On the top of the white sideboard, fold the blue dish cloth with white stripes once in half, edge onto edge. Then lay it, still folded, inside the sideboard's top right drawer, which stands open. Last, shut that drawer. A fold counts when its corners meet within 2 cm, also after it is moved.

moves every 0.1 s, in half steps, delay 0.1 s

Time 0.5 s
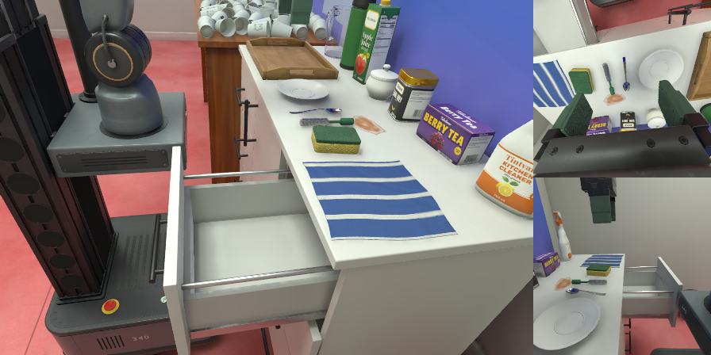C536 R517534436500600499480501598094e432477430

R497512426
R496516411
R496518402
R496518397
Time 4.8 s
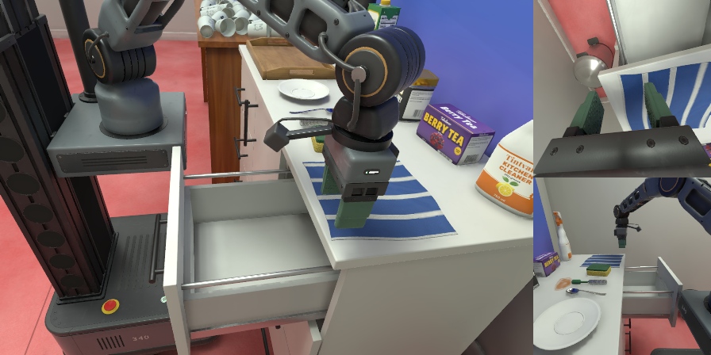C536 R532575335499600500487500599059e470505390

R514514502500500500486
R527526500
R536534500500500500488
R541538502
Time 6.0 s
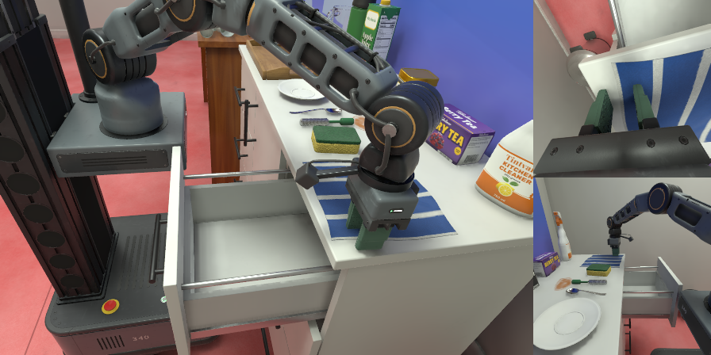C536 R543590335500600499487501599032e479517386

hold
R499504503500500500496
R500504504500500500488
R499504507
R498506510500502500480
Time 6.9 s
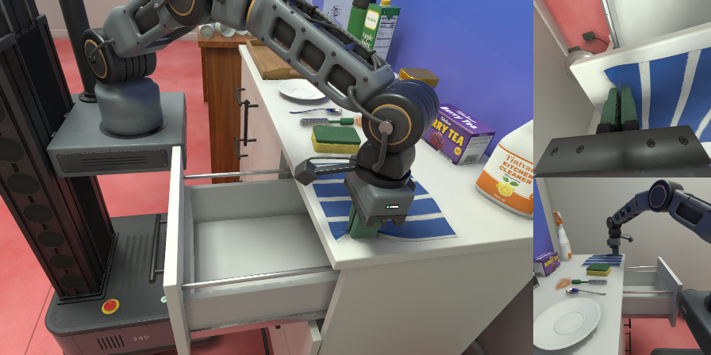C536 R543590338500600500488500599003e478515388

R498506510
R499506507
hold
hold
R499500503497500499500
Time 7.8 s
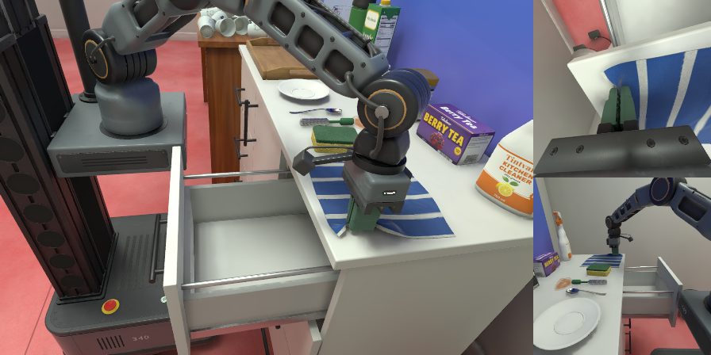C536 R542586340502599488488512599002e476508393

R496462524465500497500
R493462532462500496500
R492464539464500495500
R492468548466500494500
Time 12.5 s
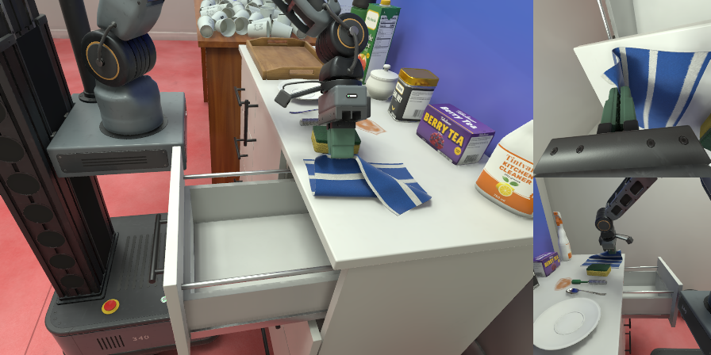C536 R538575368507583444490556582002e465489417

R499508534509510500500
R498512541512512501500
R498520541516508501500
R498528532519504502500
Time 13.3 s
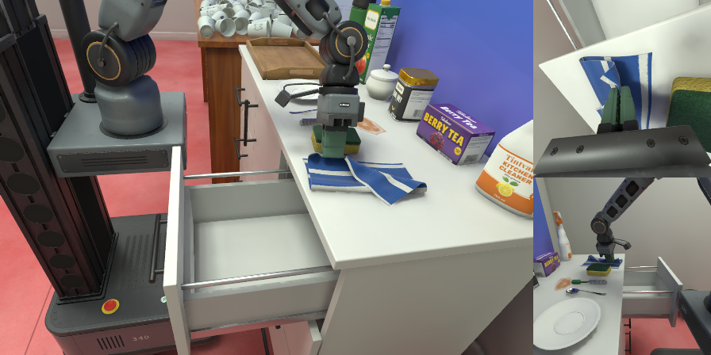C536 R537584380502593464496536593002e468491417

R501520511519500502500
R499514507513500500500
R500506504
hold
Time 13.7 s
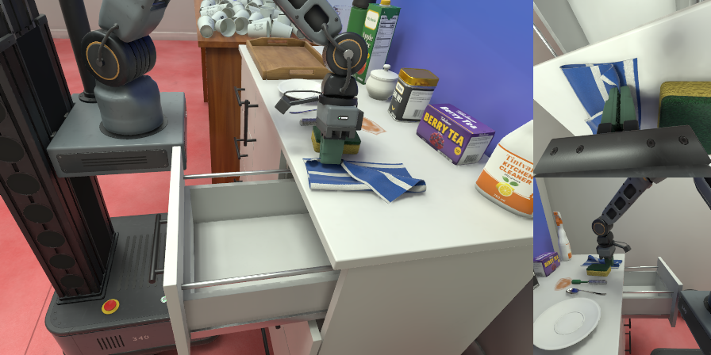C536 R537588382501597475496525597002e469492416

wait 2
R500500500500500500510
R500500500500500500504
R500500500500500500508
hold
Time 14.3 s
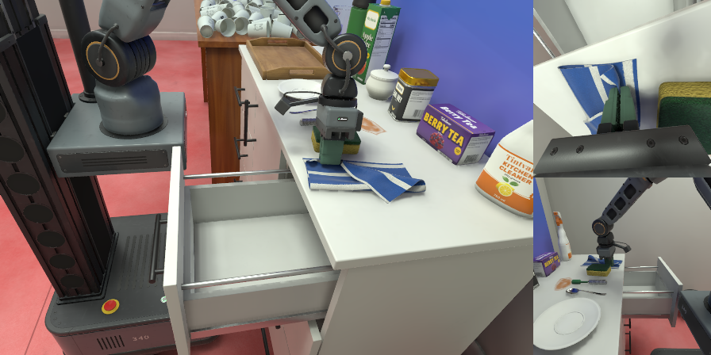C536 R537588382501597475496525597003e469492416

hold
hold
hold
hold
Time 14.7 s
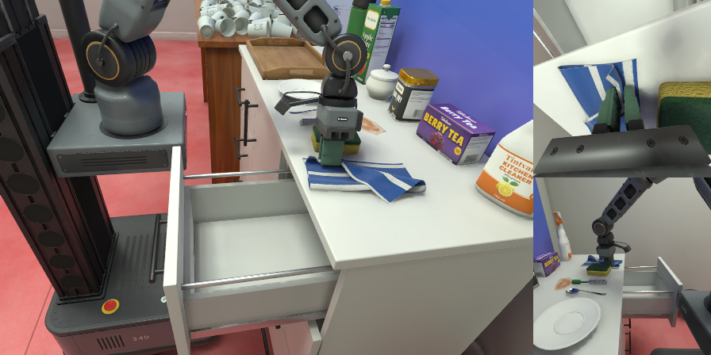C536 R537588382501597475496525597010e469492416

R498494501500500500504
R498484505
R497474508502504499503
R496464511504510500500
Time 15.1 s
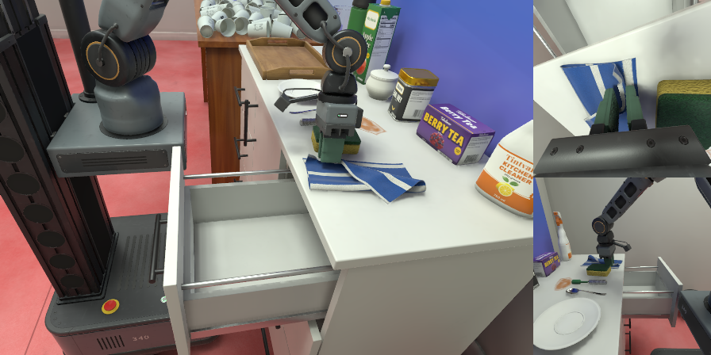C536 R537585383501597476497524597017e467490416

R491464509506524499506
R487470509510538497500
R484478508512550497507
R482482509514556497500
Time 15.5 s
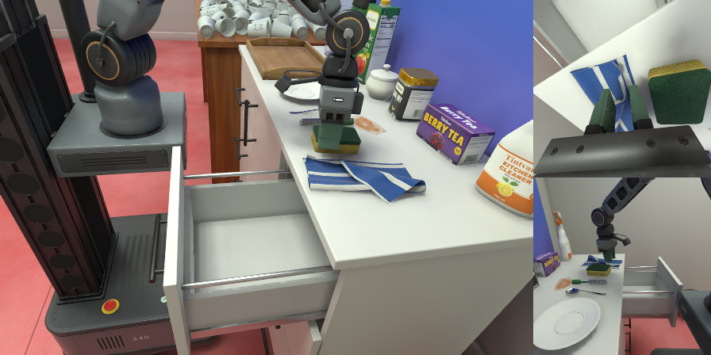C536 R535578385497598482522518596030e464488417

R482484509514558497505
R485486505513558496500
R487490502509558496504
R491496500506560495500
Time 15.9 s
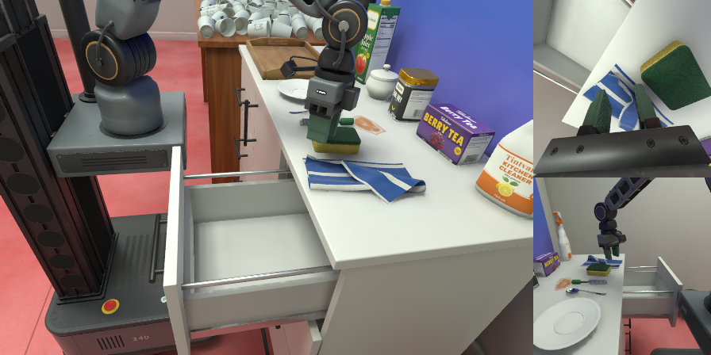C536 R531575386495600493561509579039e462487416

R493498499505560496503
R494500496505560496500
R494502496505560496504
R494502496502560495500
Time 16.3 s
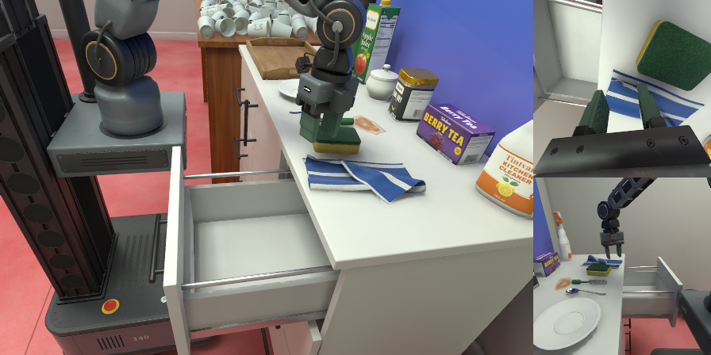C536 R530575386497600498589504545046e461487415

R496500495502558495503
R496500495503556496500
R496502495503546496500
R496502497501534497500
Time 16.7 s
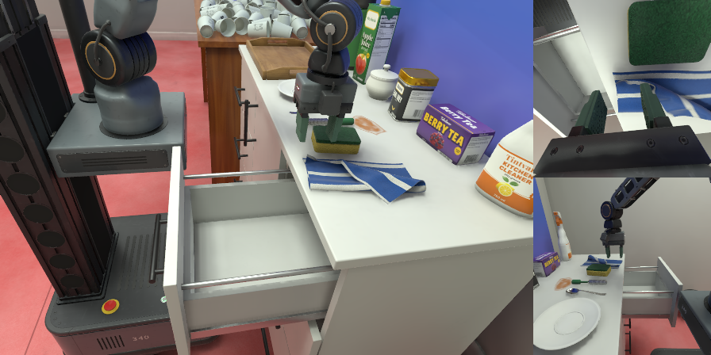C536 R529576385499600500600501507049e459486415

R499500498501520497500
hold
hold
hold
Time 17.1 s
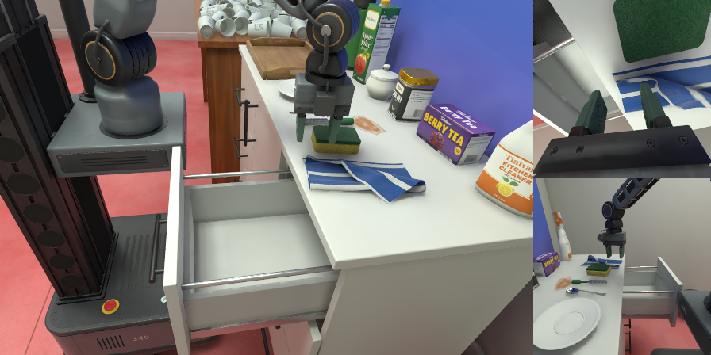C536 R529576385500600500600500498049e459486415

R505504493500498500492
R512512483500498500475
R522520472501498502500
R527524464500496500460
R531526463500496500463
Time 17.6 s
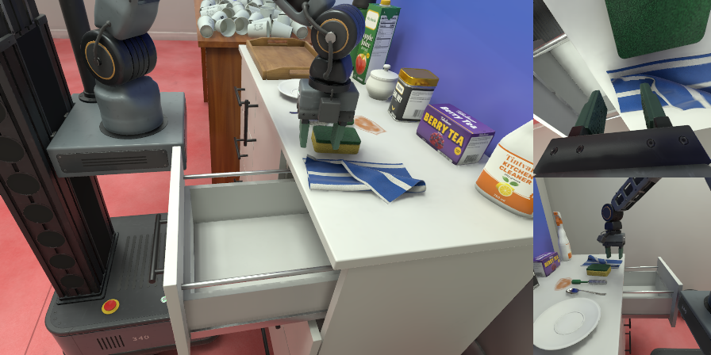C536 R532578381500600501600500500041e464489411

R529528464500496500463
R524528471498496501500
R514526480
R507526492
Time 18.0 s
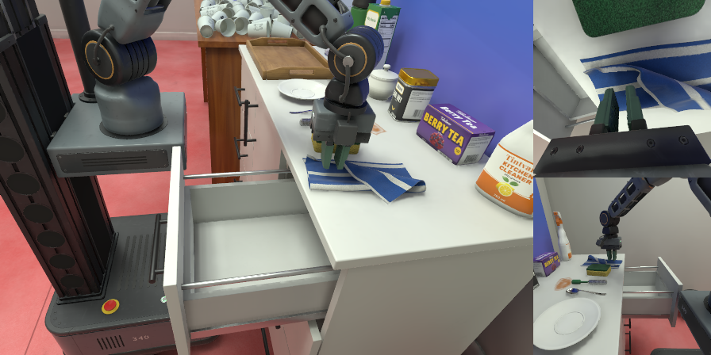C536 R537584374499600500600501503005e470495407

R501528497
R500522500
R500514500
R500508500
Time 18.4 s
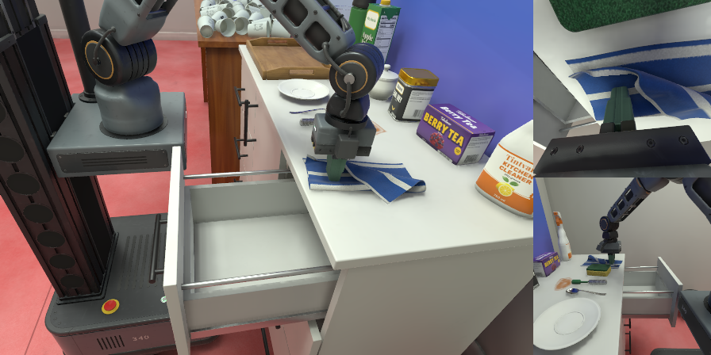C536 R538589373500600500600500503000e472497406

hold
hold
R496506497500498500500
R490506494500494500500
R478506486500488500500
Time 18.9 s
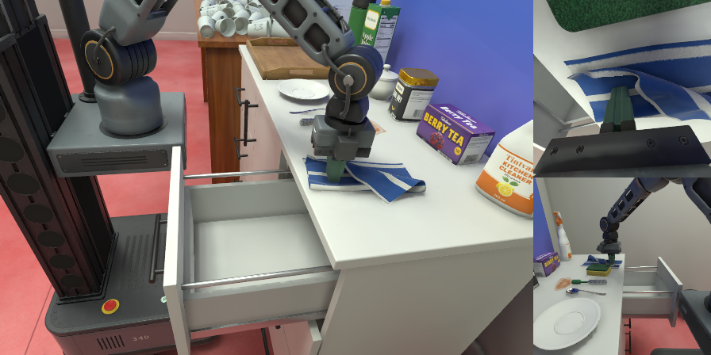C536 R537589373500600500600500504000e471496406

R469506482500486500500
R467506478501484502500
R467506478501484502500
R473506482501486502500
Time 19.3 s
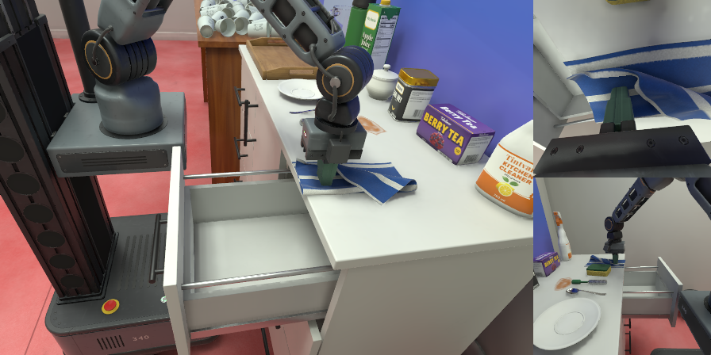C536 R532589369500600500599500514000e468494405

R481504489500492500500
R491504495500496500500
hold
hold
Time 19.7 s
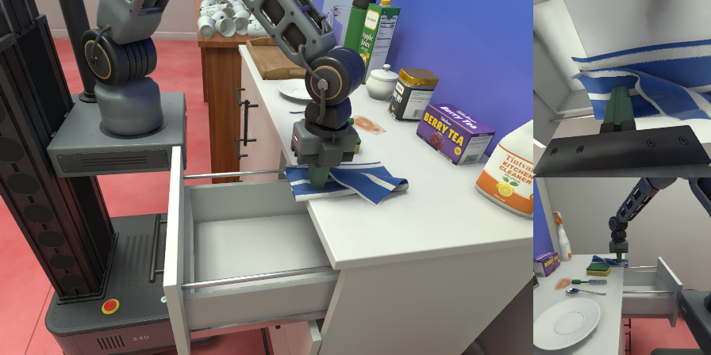C536 R529589367501600500598499520000e467494404

hold
R496498502501500502510
R496490506500500500516
R491480509502500490500
R486474507504500480529
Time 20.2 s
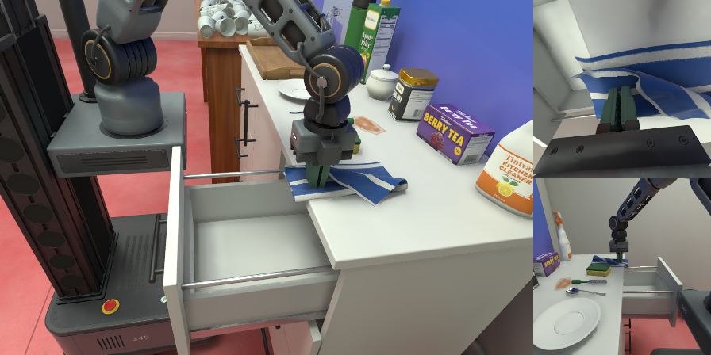C536 R528587368503600501598497520013e464492405

R477474502507500468500
R473480500510500457528
R471486494511500450500
R472494493511500450522
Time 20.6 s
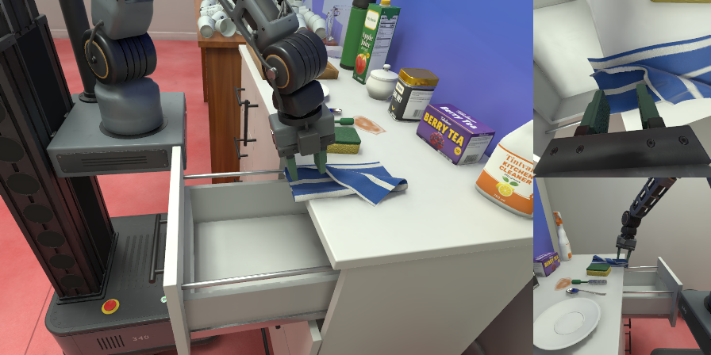C536 R522583368531595507593468518049e453485407

R477508494509500451500
R482520495508500454508
R490530494507500463500
R496534495505500473500
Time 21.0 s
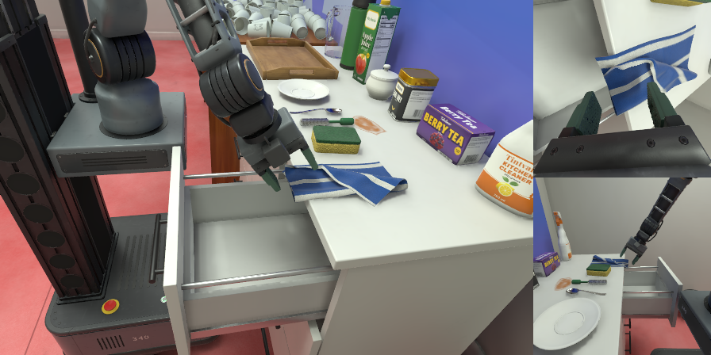C536 R518587367559580512578439515066e449485404

R499528498501500484500
R500518500500500491500
R501508502
hold
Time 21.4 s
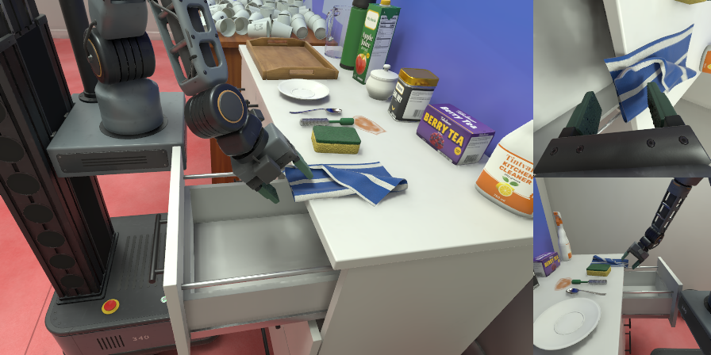C536 R518591367566574513573433514066e450487400

hold
R510500502
R517502503
R528504507
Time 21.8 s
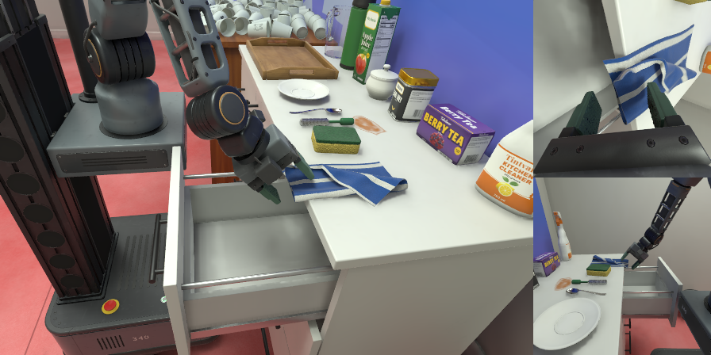C536 R520591367565574513573433515066e451487400

R533504508500500500494
R527502505
R512500503500500500485
R497494499
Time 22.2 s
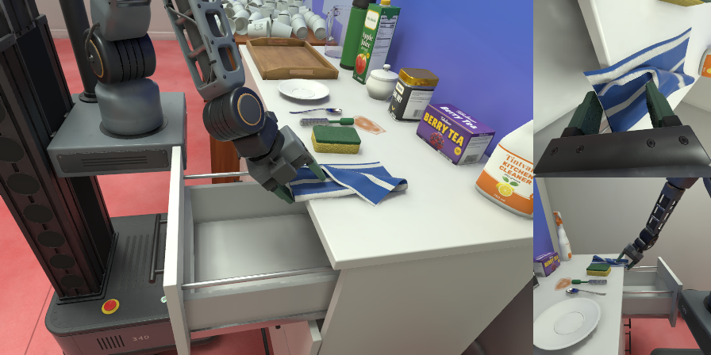C536 R525592368565575513573433515053e454488400

R490492498500500500486
R488492497
R489494496500500500486
R492494497
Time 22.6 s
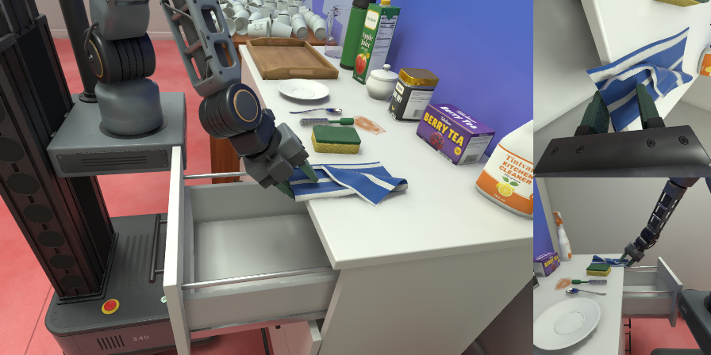C536 R523590368565575513573433515031e452487401

R496494500500500500486
R496494500
R496496500500500500488
R497496499
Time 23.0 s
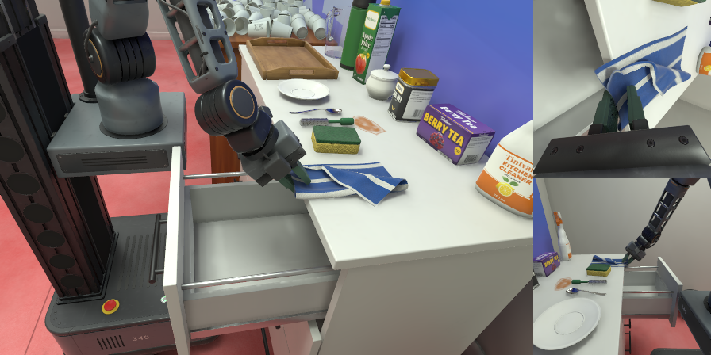C536 R522589368565575513573433515008e451487401

R497496499
R497496499500498500495
hold
hold
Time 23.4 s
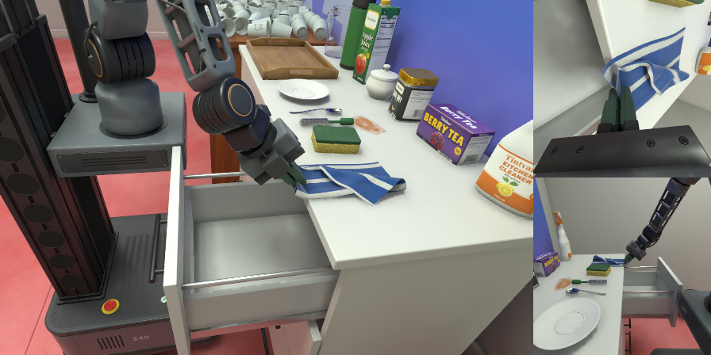C536 R521588368565574513573433515003e451486402

R500500500
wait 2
R503494501
R505486502
R512472503
R521460506
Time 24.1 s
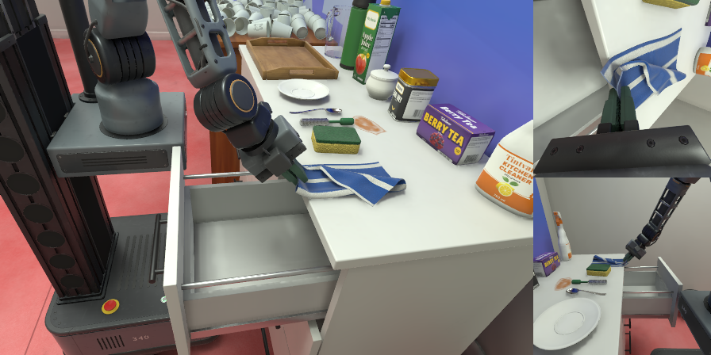C536 R522585368565575513573433515003e450485403

R533448508501500502500
R545438509500500504500
R553432512498500505500
R560430513498500505500
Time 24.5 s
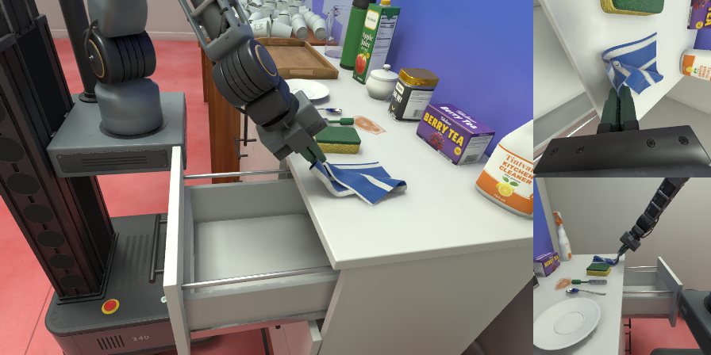C536 R531573370563576513575435515003e449483408

R562430514500500504500
R565430515500500504500
R568432516
R570436515501500502500
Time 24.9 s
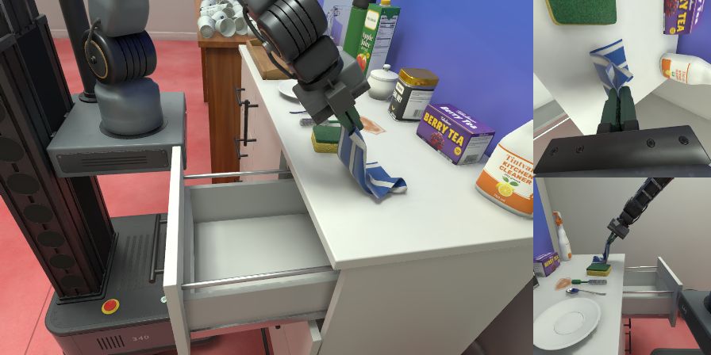C536 R545558372561578512577438516003e451483411

R572440516501500502500
R572442516
R565450515
R554458511
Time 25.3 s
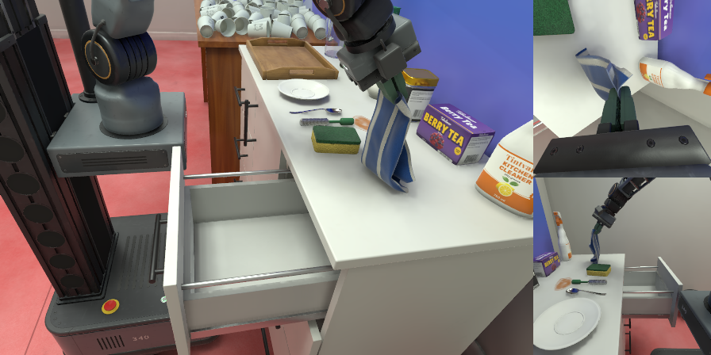C536 R560546375560579513577439516003e458486410

R537470508
R525480506
hold
hold
